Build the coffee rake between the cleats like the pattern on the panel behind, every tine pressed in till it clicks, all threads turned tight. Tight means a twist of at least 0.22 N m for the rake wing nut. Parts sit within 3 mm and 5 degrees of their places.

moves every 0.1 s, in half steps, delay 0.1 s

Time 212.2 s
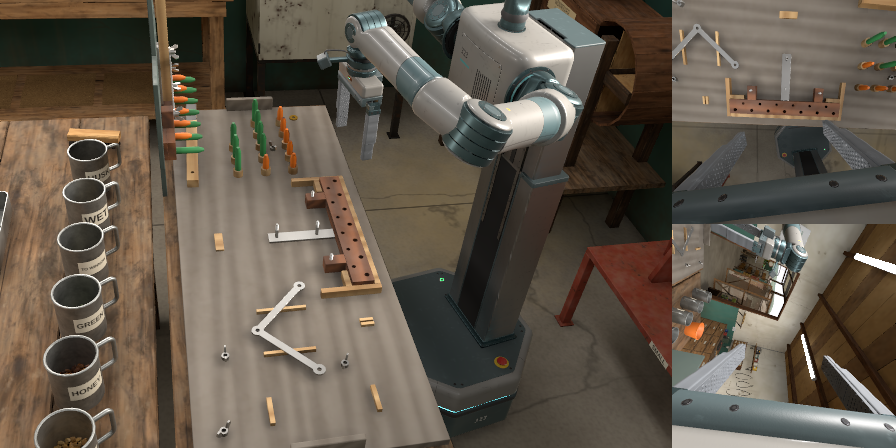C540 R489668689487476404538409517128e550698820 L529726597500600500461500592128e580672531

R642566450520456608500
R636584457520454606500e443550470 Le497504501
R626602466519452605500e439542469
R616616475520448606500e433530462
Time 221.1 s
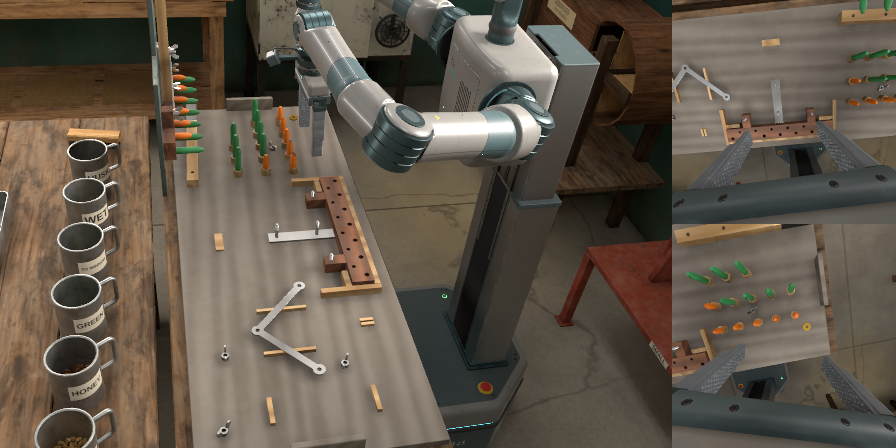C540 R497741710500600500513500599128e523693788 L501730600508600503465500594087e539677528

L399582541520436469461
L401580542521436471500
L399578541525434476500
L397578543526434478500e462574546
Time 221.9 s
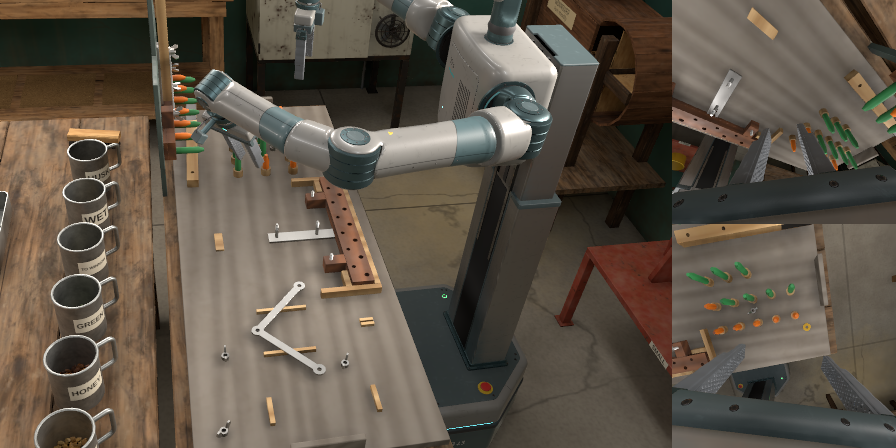C540 R496741710500600500513500599128e523693788 L465758615523587544410501544044e524703544

L385574543536434492500
L383574543537434496500
L381574542538434501500
L384570537536436502500
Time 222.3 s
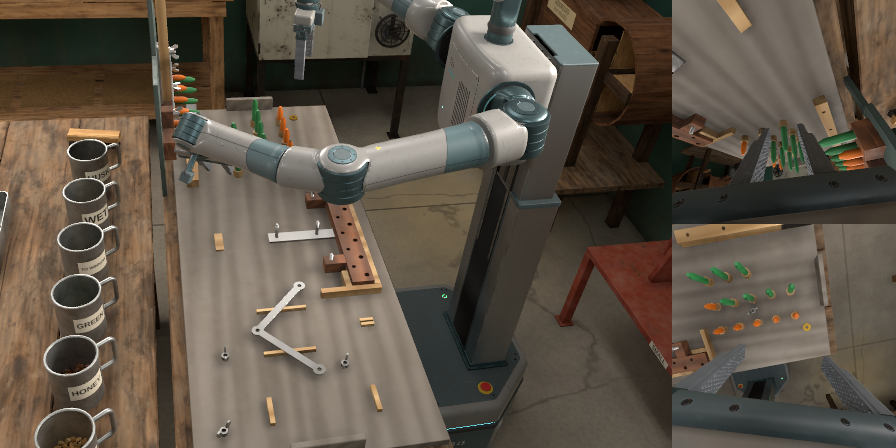C540 R497741710500600500513500599128e523693788 L445771622506574567400501508044e522718550

L419548524526454502500
L458524511
hold
hold
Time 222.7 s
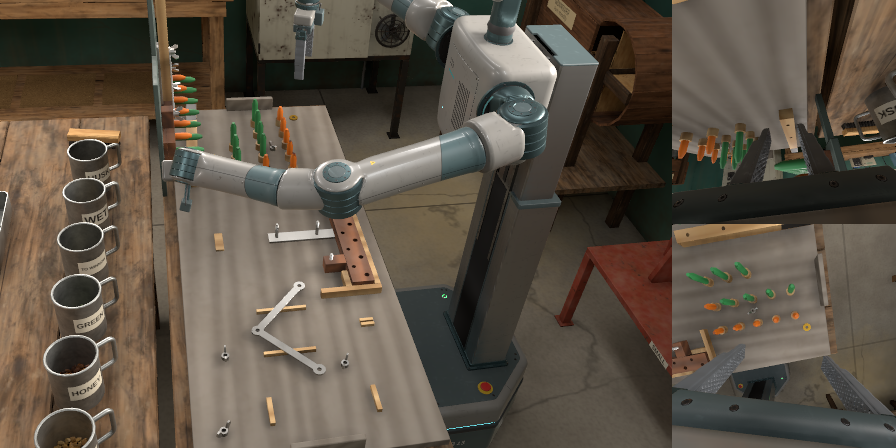C540 R496741710500600500513500599128e523693788 L432779626489564576401501484044e522726553

hold
hold
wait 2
L506494499
hold
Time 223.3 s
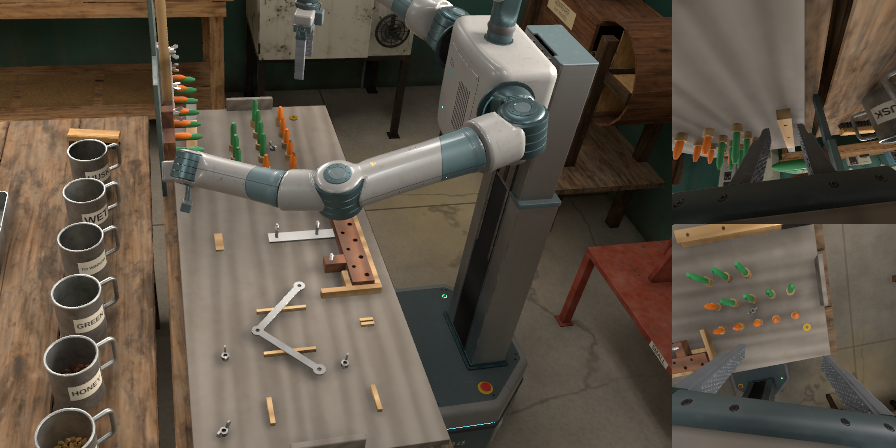C540 R496741710500600500513500599128e523693788 L432779626488564576401501484044e522727553

hold
hold
hold
L499516520
L493534539
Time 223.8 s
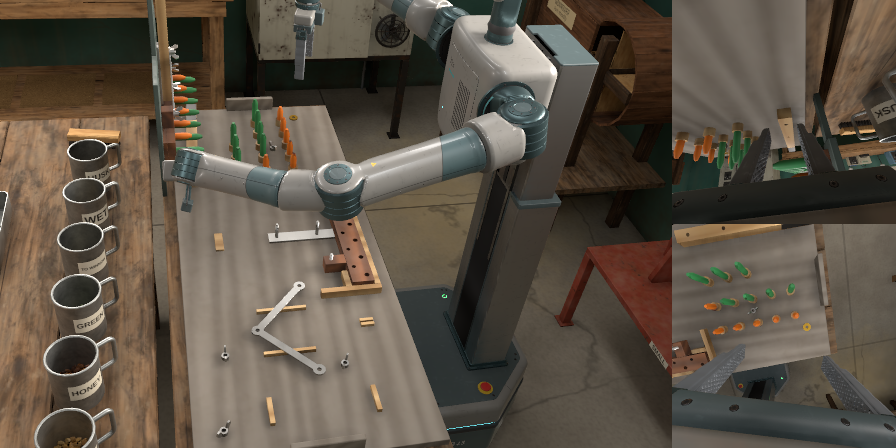C540 R496741710500600500513500599128e523693788 L432779627488564576401501484044e522727553

L490548555
L491546553
L494538548
L497532538
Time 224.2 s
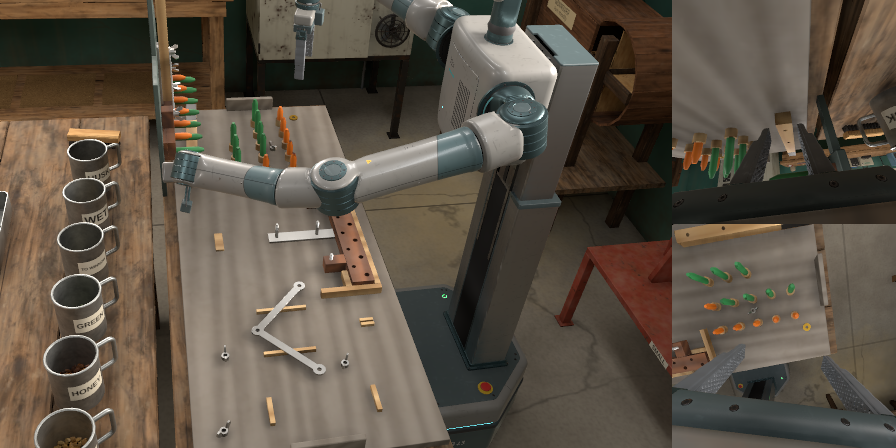C540 R496741710500600500513500599128e523693788 L430786635488564576401501484044e520731563

L500520524
hold
hold
L504498501500498502460
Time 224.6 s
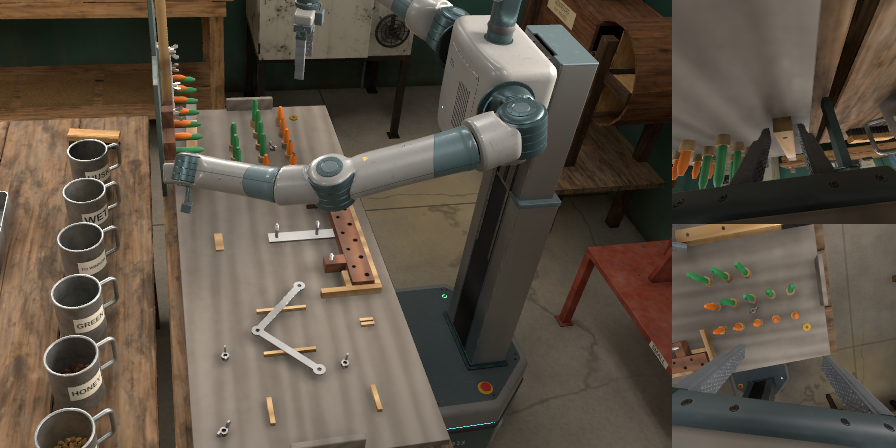C540 R496741710500600500513500599128e523693788 L429790639488564576401501484044e519732567

L504498499500498502460
L504498499500500500460
L504498499500500500500
L505498495
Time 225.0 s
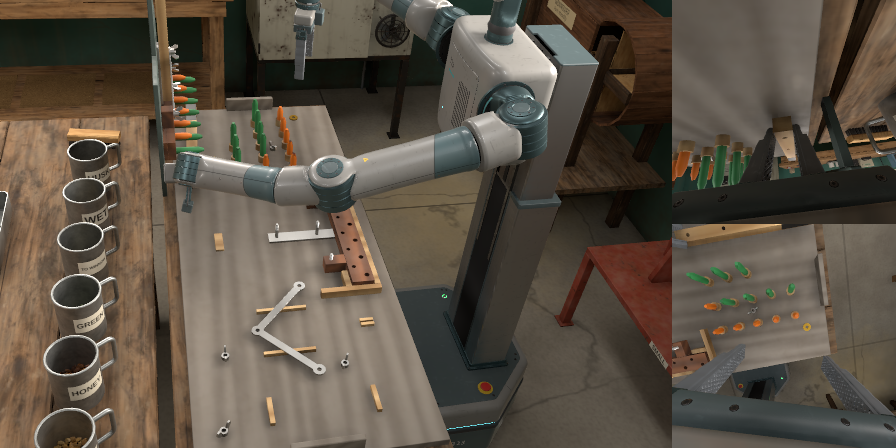C540 R497741710500600500513500599128e523693788 L429790640487564576401500483030e519732567

L509498471
L516498444
L520498422
L523498415
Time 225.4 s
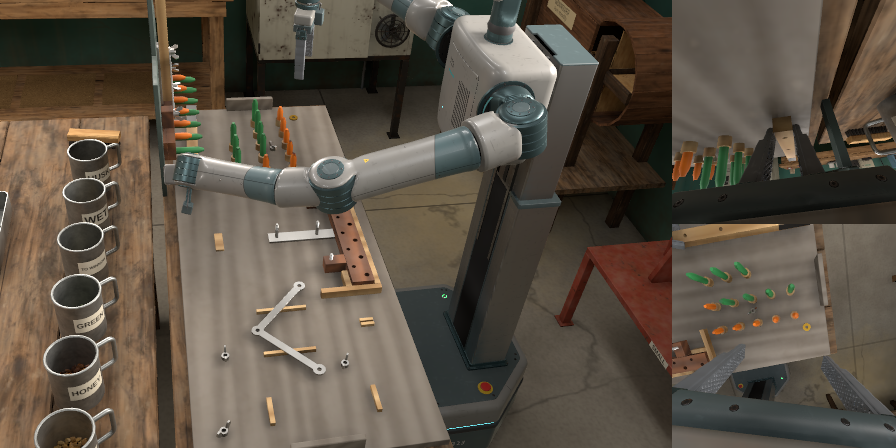C540 R496741710500600500513500599128e523693788 L430790635487565575401500483030e521733560

L523496415
L523496417
L522496419
L522496419
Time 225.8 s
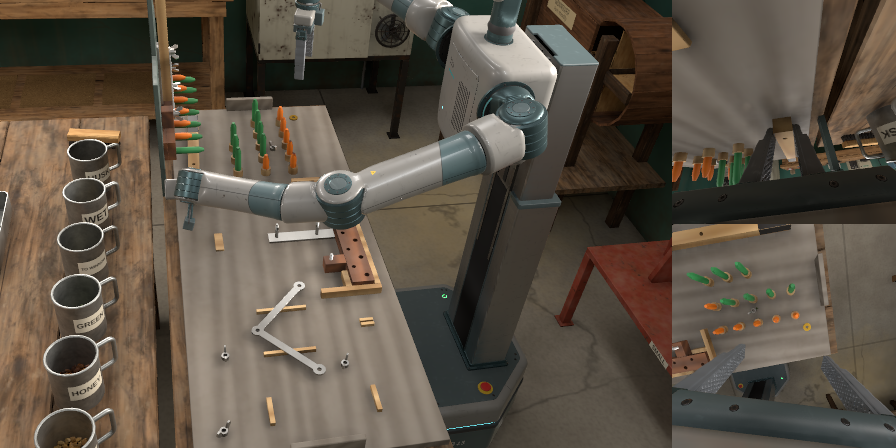C540 R496741709500600500513500599128e523693788 L433791620487565575401500483030e525733550

L522496419e520496457
L523496417
L521496416
L520496418
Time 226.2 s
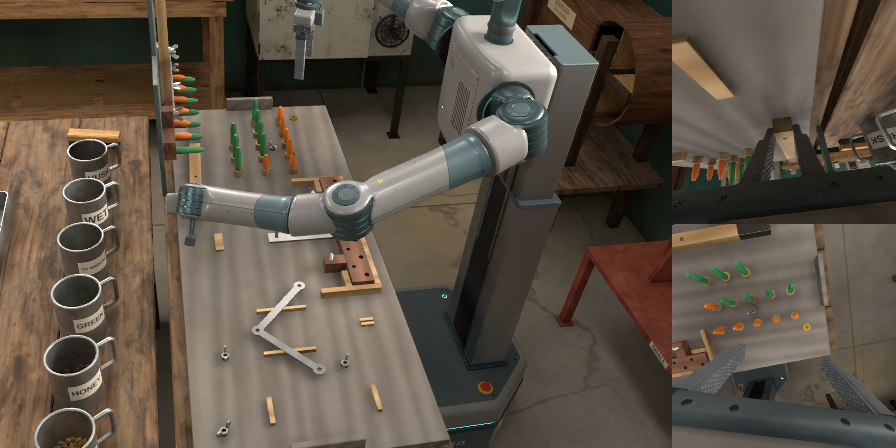C540 R496741710500600500513500599128e523693788 L437790607487565575401500483030e529732541

L520496418
L522496419
L522496419
L522496419
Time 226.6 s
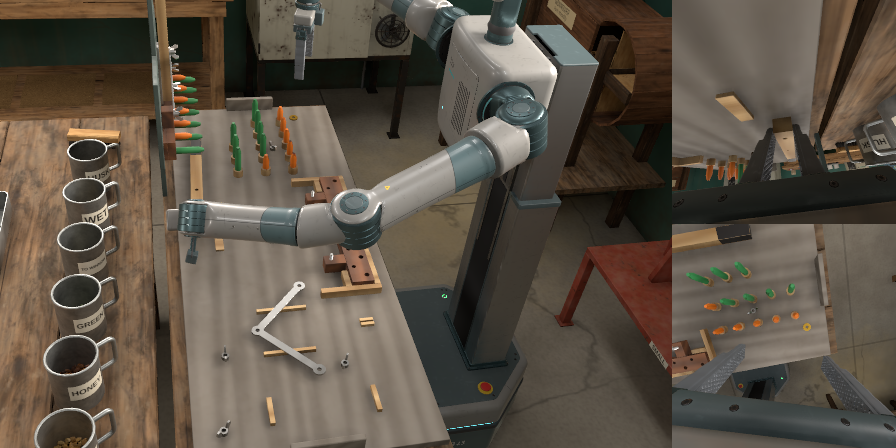C540 R496741710500600500513500599128e523693788 L440790593488565575401500484030e533732535

L522496419
L520496422
L516496446
hold
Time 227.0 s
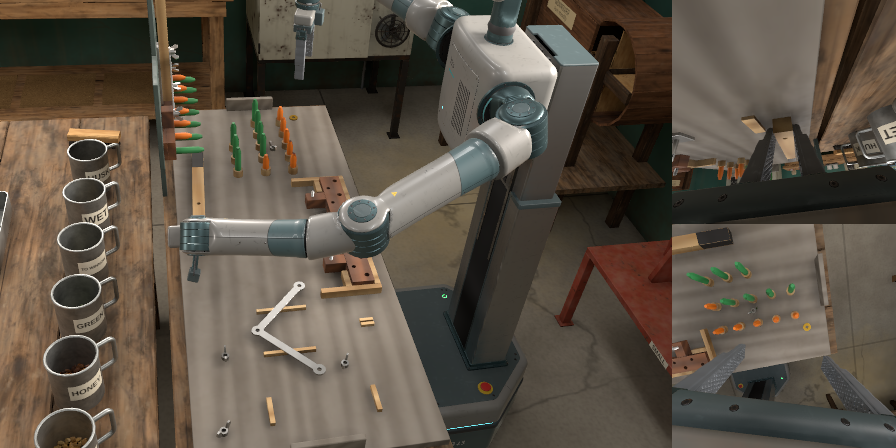C540 R497741709500600500513500599128e523693788 L443790579488565575401500484030e536731530

hold
hold
hold
hold
L504496501502500500516
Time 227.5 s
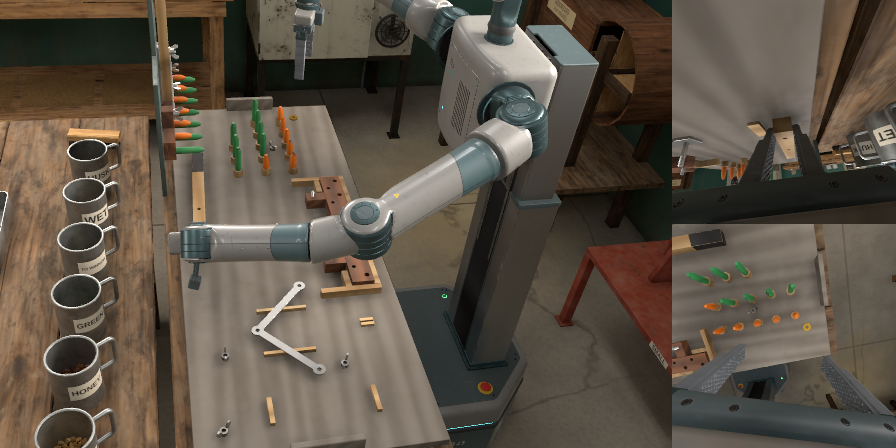C540 R496741709500600500513500599128e523693788 L443790577487565575401500483030e536732530

hold
hold
hold
L506488489
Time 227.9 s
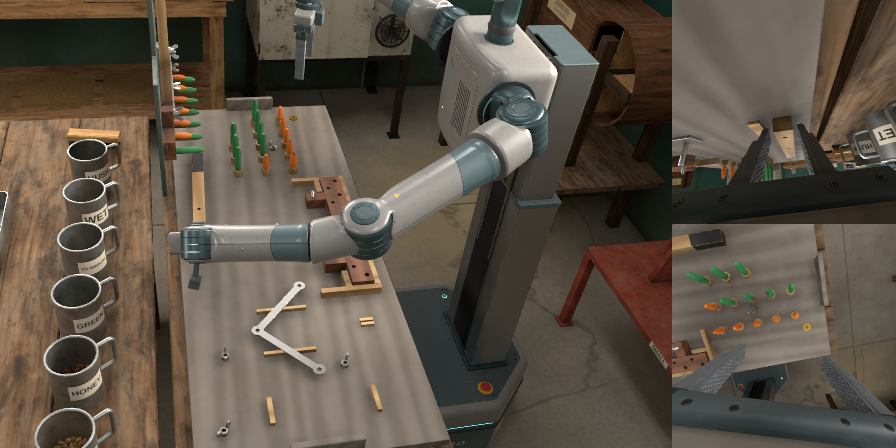C540 R497741709500600500513500599128e523693788 L443790577487564576401500483046e536732530

L508470467
L519456461492500499500
L537452474478500496500
L554454495467500494500
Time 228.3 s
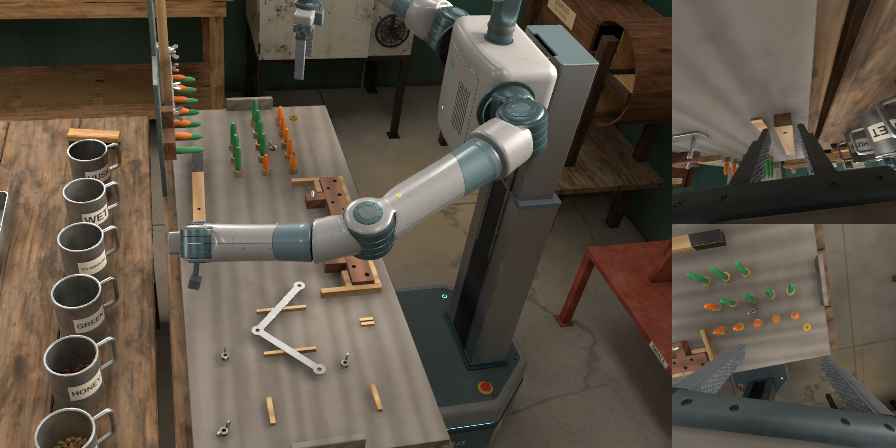C540 R496741709500600500513500599128e523693788 L445785572488567573401500483046e539728525

L565450509459500493500
L571450514455500492500e526412456
L573448515453500492500e513404472
L571450514451500491500
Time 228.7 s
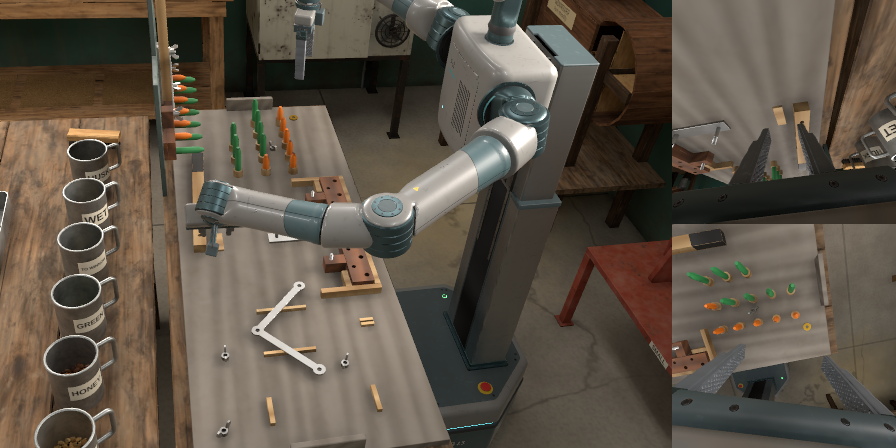C540 R497741709500600500513500599128e523693788 L456777574491584553401500483046e545713515

L571448512451502491500
L571446512451502491500
L571444512453502492500
L571444512453500492500
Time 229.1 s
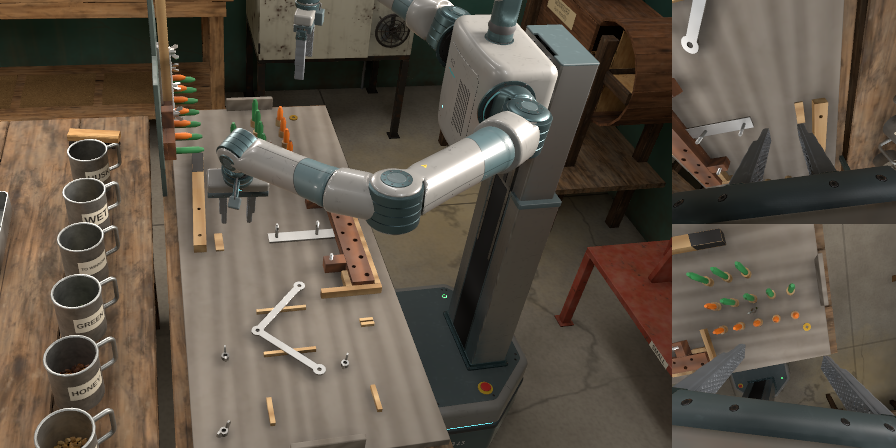C540 R497741709500600500513500599128e523692788 L468768577495596527401500483046e545698515

L571444510453500490500
L565448509457500490500
L544464506471500493500
L522482502484500497500
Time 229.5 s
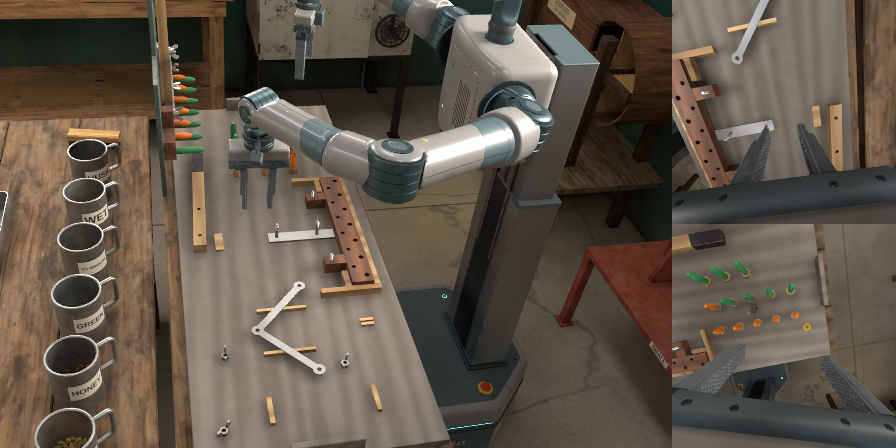C540 R497741710500600500513500599128e523692788 L479760578499600502401500483046e543685520

hold
hold
hold
L504498499
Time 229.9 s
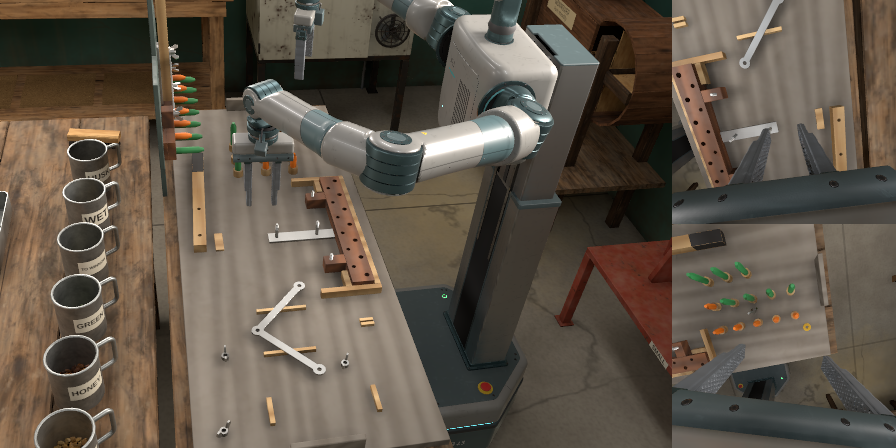C540 R496741709500600500513500599128e523692788 L479759578500600500401500483046e542685521

B499505500
B495518500
B491534500
B487547500
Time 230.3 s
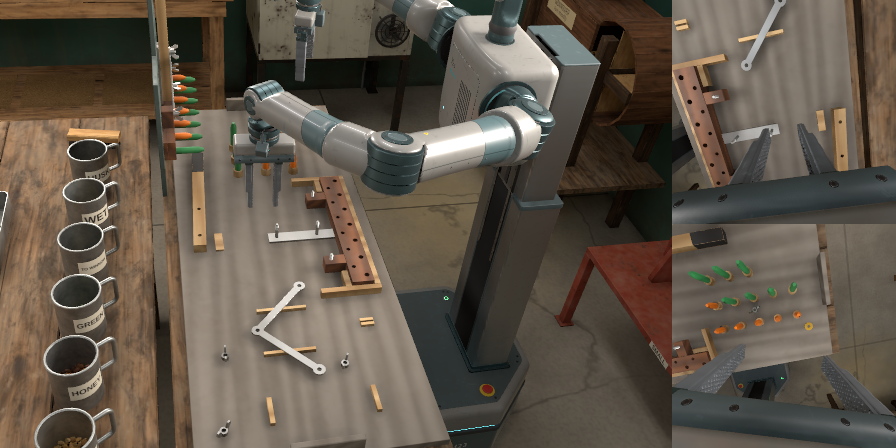C540 R499742705500600499513501599128e526692782 L482759574500600499401500483046e545685514

B485554500
B485556500
B486551500
B489540500
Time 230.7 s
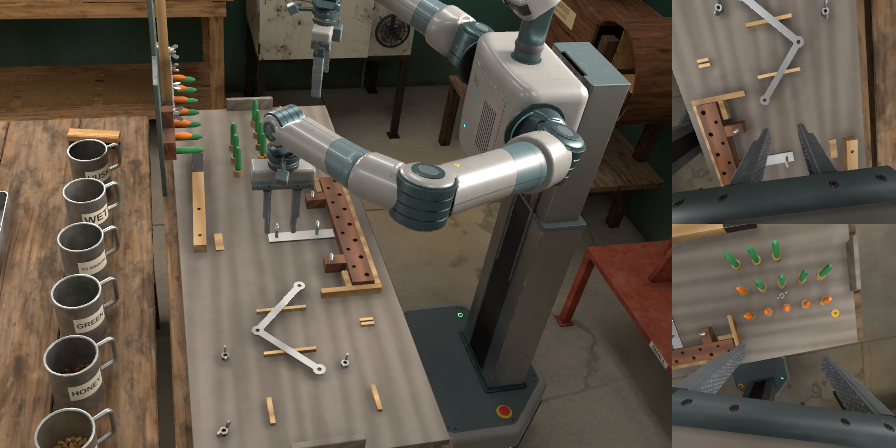C540 R511740682499600500513500599128e537692761 L494759551500600500401500483046e556685494

B493524500
hold
hold
hold
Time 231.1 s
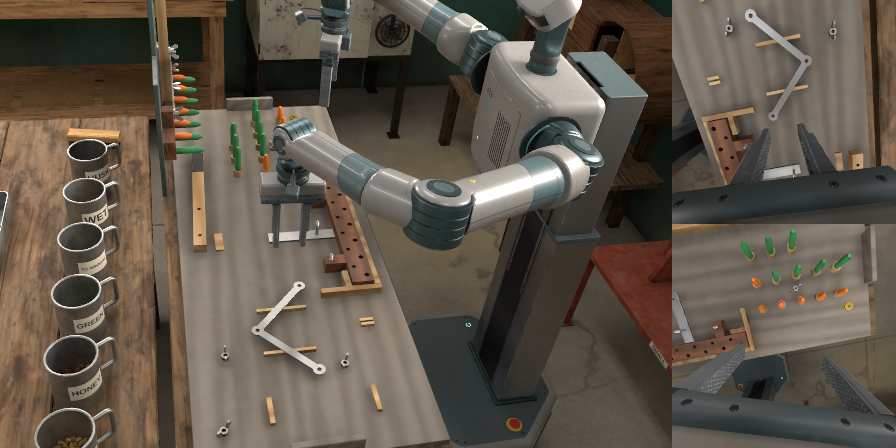C540 R513741677500600500513500599128e540693756 L496759546500600500401500483046e559685489

hold
hold
hold
hold
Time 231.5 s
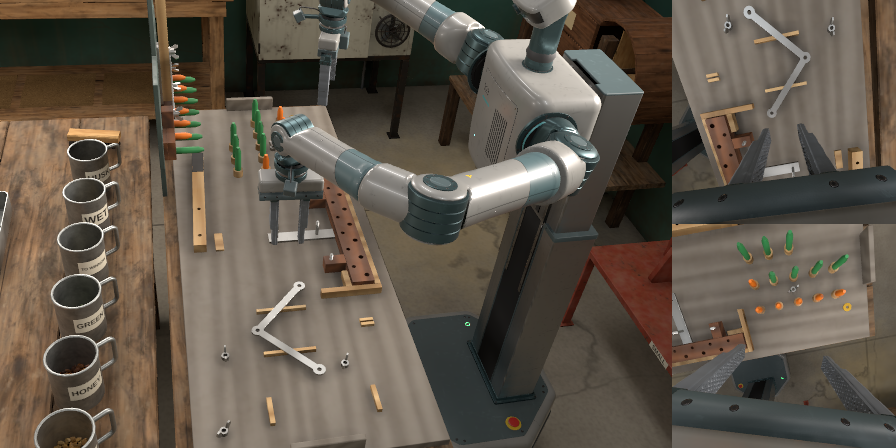C540 R513741678500600500513500599128e540692756 L496759546500600500401500483046e559685489

hold
hold
hold
hold
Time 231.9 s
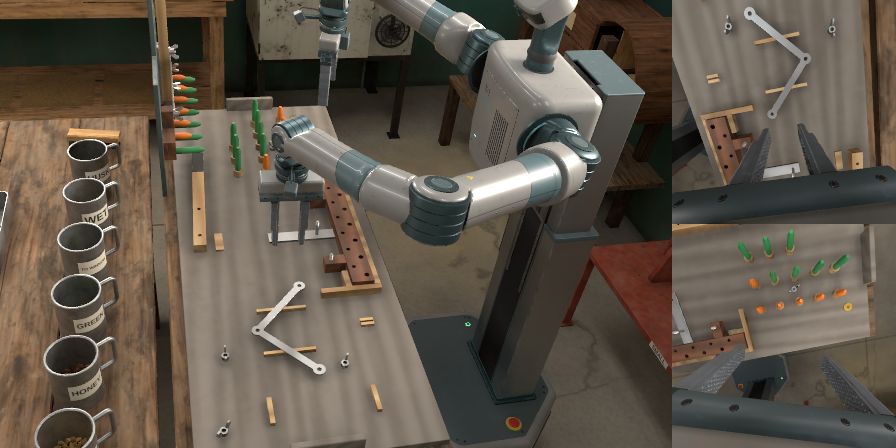C540 R513741678500600500513500599128e540692756 L496759547500600500401500483046e559685489

hold
R471512471500516500460 L512498455500510500489
R437528444500532500460 L520496410500522500500
R408542421500544500460 L524496372500530500500
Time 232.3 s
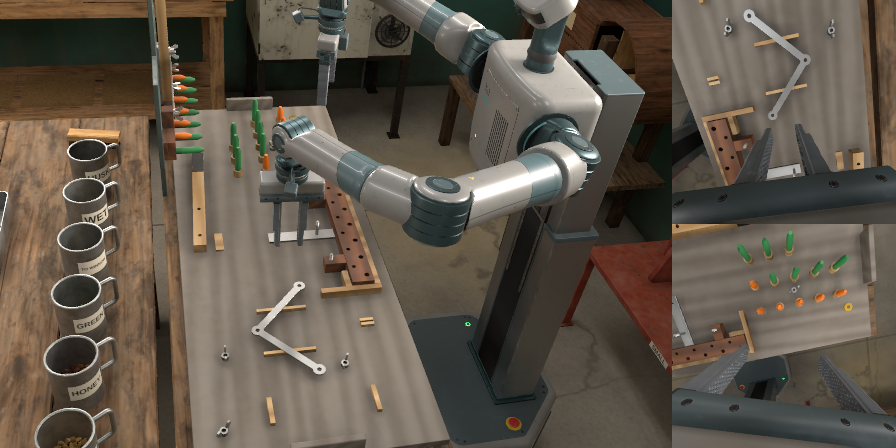C540 R509743675500600500520500598088e536693753 L497759541500600500401500488035e562685485

R402544412502546500468 L526496362500534500500
R403546414502548502500e426510412 L528496363500534500500e571510439
R403544418500548502500e432512411 L529494367500534500500
R402544420499548504500e437510408 L529494367500532500500
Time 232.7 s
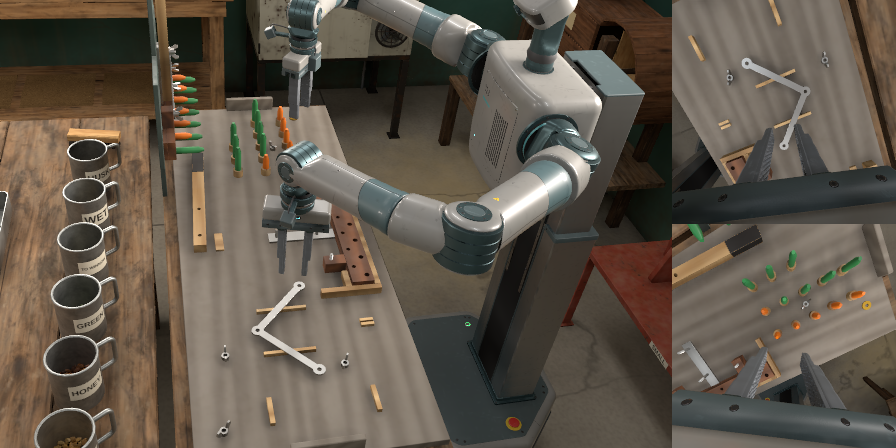C540 R492751660501600501546499589056e524695738 L501759518500600500400500508035e575687474

R403544418500548502500 L529492369500532500500
R401546418500548502500 L527494367498534500500
R399546415500548502500 L527494367498534500500
R401546418499548504500 L527494367498534500500
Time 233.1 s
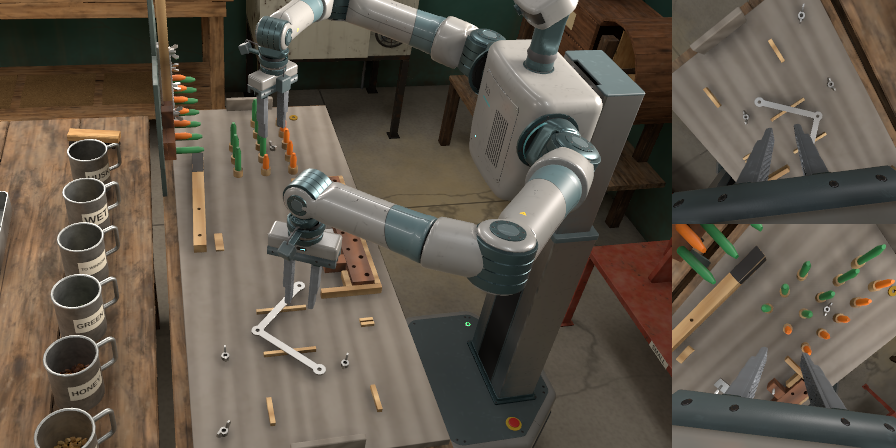C540 R475758646501600500569499572056e514697721 L506758495500600500404500527035e586690466

R403546418499548504500 L529494369500534500500
R402544420499548504500 L529494369500534500500
R400544420500550502500 L528494375498532500500e535506484
R400544420500548502500 L519496412498522500500
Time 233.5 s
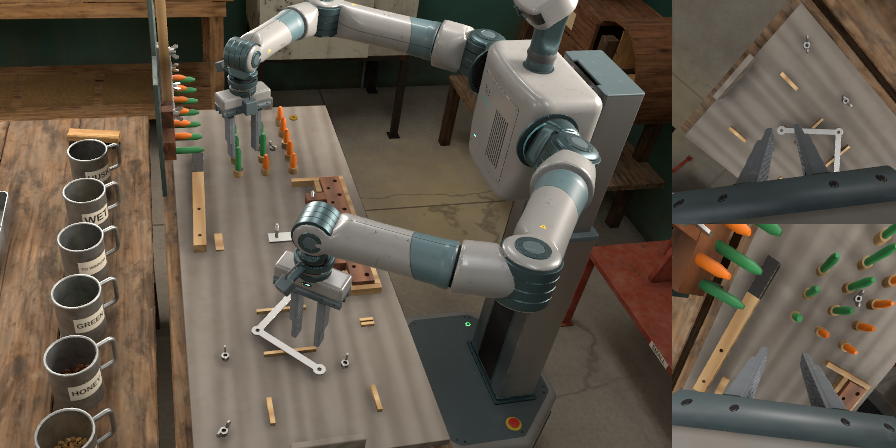C540 R458766632501600501586499550056e507701702 L510757473500600501411499546035e595692461

R400544420499548504500 L510496455
R407542425499544504500
R412538432499542504500
R432530446499534504500
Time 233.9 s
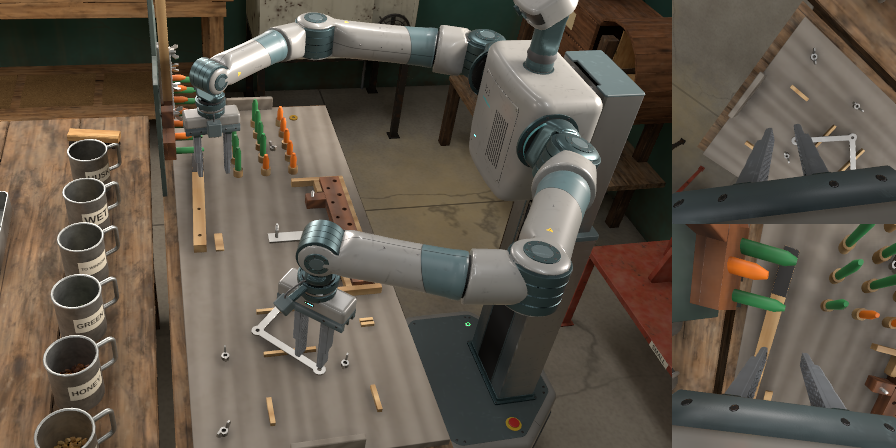C540 R442774619501600500597499526056e504705678 L511757467500600501413500550035e597692461

hold
R486504489
hold
hold
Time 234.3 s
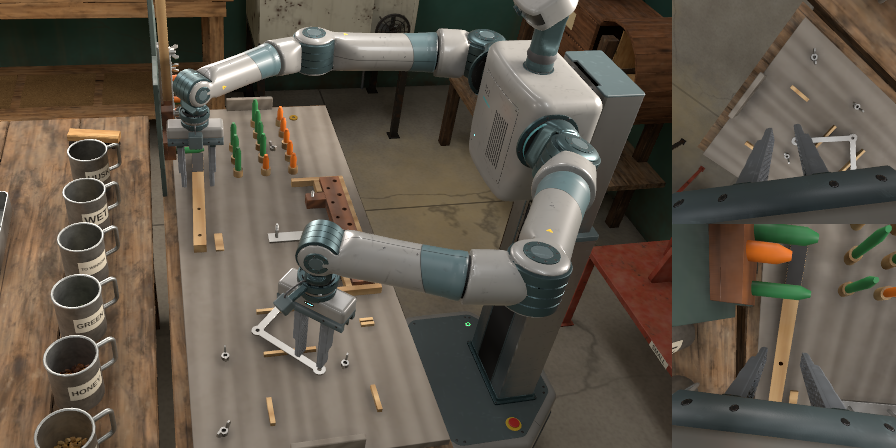C540 R437776614500600500599500517056e504707668 L511757467500600500413500550035e597692461

hold
R502498500500500500500
hold
L501498504
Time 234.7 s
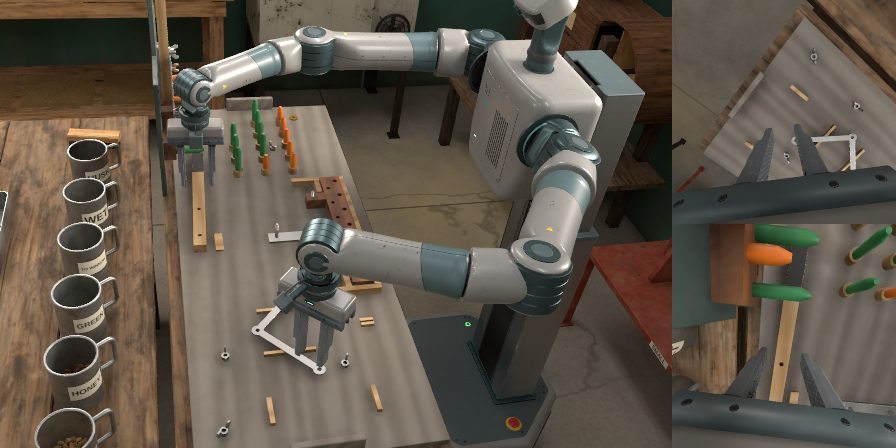C540 R437776614500600500599500517056e504707668 L511757467500600500413500550035e597692461

hold
L501498506
hold
hold
